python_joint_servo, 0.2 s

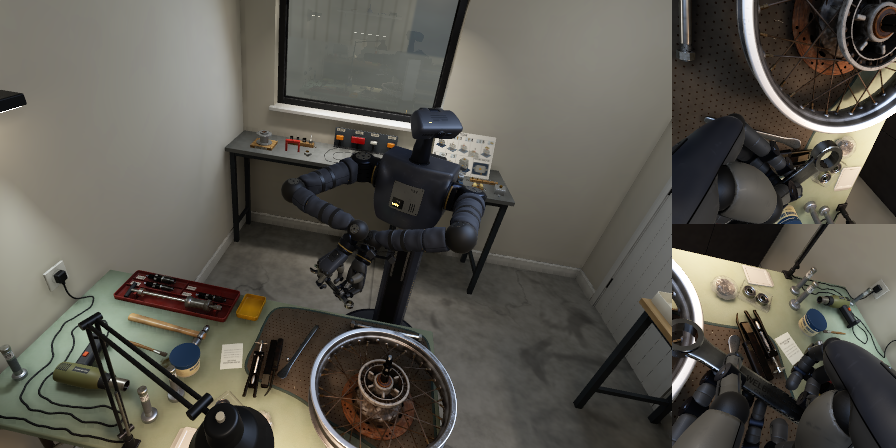R joints 83 28 -93 111 47 -98 107, 527 -86 270, 0 0 -100, 91 -42 0, 18, tips 17 24 107, 17 70 108, 6 44 74, -10 40 66, -21 39 59. L joints 98 10 -118 110 42 -71 -83, 551 -28 279, 94 -27 -19, 13 -21 97, 0, tips 18 -39 124, 21 -53 126, 1 -51 125, -12 -49 121, -27 -51 108. Torso joints 783. Base. Camera 1409 334 1157, -76 -37 -54, -49 86 11
right.servo_j([1.448, 0.484, -1.615, 1.929, 0.816, -1.711, 1.860])
right.gripper.move(0.018)
right.move_thumb(0.017, 0.024, 0.107)
right.move_index(0.017, 0.070, 0.108)
right.move_middle(0.006, 0.044, 0.074)
right.move_ring(-0.010, 0.040, 0.066)
right.move_little(-0.021, 0.039, 0.059)
left.servo_j([1.709, 0.167, -2.061, 1.915, 0.741, -1.237, -1.457])
left.gripper.move(0.000)
left.move_thumb(0.018, -0.039, 0.124)
left.move_index(0.021, -0.053, 0.126)
left.move_middle(0.001, -0.051, 0.125)
left.move_ring(-0.012, -0.049, 0.121)
left.move_little(-0.027, -0.051, 0.108)
torso.move(0.783)
base.move(0.000, 0.000, 0.000)

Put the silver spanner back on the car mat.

right.gripper.move(0.012)
right.move_thumb(0.017, 0.027, 0.107)
right.move_index(0.017, 0.065, 0.108)
left.servo_j([1.710, 0.169, -2.060, 1.916, 0.741, -1.235, -1.456])
left.move_thumb(0.021, -0.082, 0.096)
left.move_index(0.018, -0.020, 0.106)
left.move_middle(0.004, -0.041, 0.119)
left.move_ring(-0.011, -0.042, 0.118)
left.move_little(-0.027, -0.052, 0.108)
